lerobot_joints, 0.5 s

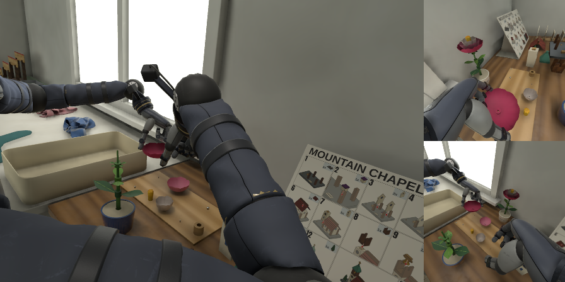R joints 75 32 -62 119 -105 70 -123, 432 39 251, -26 37 -89, 82 58 0, 18, tips 15 23 124, 15 70 126, 6 44 74, -10 40 66, -21 39 59. L joints 42 68 -36 91 108 -68 -11, 516 331 148, -23 -41 -88, -87 49 0, 65, tips 15 7 124, 15 -102 125, 6 -43 65, -9 -41 57, -21 -40 52. Torso joints 623. Camera 200 -467 503, 52 78 -35, 85 -52 11
{"right_j1.pos": 75.0, "right_j2.pos": 32.0, "right_j3.pos": -62.4, "right_j4.pos": 118.7, "right_j5.pos": -104.7, "right_j6.pos": 70.2, "right_j7.pos": -123.2, "right_grip.pos": 19, "right_thumb_x.pos": 14.9, "right_thumb_y.pos": 23.4, "right_thumb_z.pos": 124.2, "right_index_x.pos": 15.5, "right_index_y.pos": 70.2, "right_index_z.pos": 125.6, "right_middle_x.pos": 6.1, "right_middle_y.pos": 43.5, "right_middle_z.pos": 74.2, "right_ring_x.pos": -9.8, "right_ring_y.pos": 40.0, "right_ring_z.pos": 65.7, "right_little_x.pos": -20.9, "right_little_y.pos": 39.1, "right_little_z.pos": 59.1, "left_j1.pos": 42.5, "left_j2.pos": 68.1, "left_j3.pos": -36.3, "left_j4.pos": 90.8, "left_j5.pos": 108.2, "left_j6.pos": -68.2, "left_j7.pos": -10.7, "left_grip.pos": 68, "left_thumb_x.pos": 15.1, "left_thumb_y.pos": 7.3, "left_thumb_z.pos": 123.9, "left_index_x.pos": 14.8, "left_index_y.pos": -101.6, "left_index_z.pos": 125.0, "left_middle_x.pos": 6.4, "left_middle_y.pos": -43.5, "left_middle_z.pos": 64.6, "left_ring_x.pos": -9.4, "left_ring_y.pos": -40.8, "left_ring_z.pos": 57.5, "left_little_x.pos": -21.1, "left_little_y.pos": -40.2, "left_little_z.pos": 52.1, "t1.pos": 623.4}

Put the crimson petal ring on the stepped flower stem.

{"right_j1.pos": 75.0, "right_j2.pos": 32.0, "right_j3.pos": -62.4, "right_j4.pos": 118.7, "right_j5.pos": -104.8, "right_j6.pos": 70.2, "right_j7.pos": -123.2, "right_grip.pos": 19, "right_thumb_x.pos": 15.0, "right_thumb_y.pos": 23.2, "right_thumb_z.pos": 124.2, "right_index_x.pos": 15.4, "right_index_y.pos": 70.2, "right_index_z.pos": 125.5, "right_middle_x.pos": 6.2, "right_middle_y.pos": 43.8, "right_middle_z.pos": 73.6, "right_ring_x.pos": -9.8, "right_ring_y.pos": 39.9, "right_ring_z.pos": 65.8, "right_little_x.pos": -21.4, "right_little_y.pos": 39.2, "right_little_z.pos": 58.4, "left_j1.pos": 55.3, "left_j2.pos": 65.4, "left_j3.pos": -36.1, "left_j4.pos": 99.5, "left_j5.pos": 111.9, "left_j6.pos": -81.5, "left_j7.pos": -3.3, "left_grip.pos": 53, "left_thumb_x.pos": 15.1, "left_thumb_y.pos": -2.6, "left_thumb_z.pos": 125.5, "left_index_x.pos": 14.9, "left_index_y.pos": -90.9, "left_index_z.pos": 127.2, "left_middle_x.pos": 6.4, "left_middle_y.pos": -45.3, "left_middle_z.pos": 62.4, "left_ring_x.pos": -10.4, "left_ring_y.pos": -41.7, "left_ring_z.pos": 56.8, "left_little_x.pos": -21.4, "left_little_y.pos": -41.9, "left_little_z.pos": 50.6, "t1.pos": 623.7}
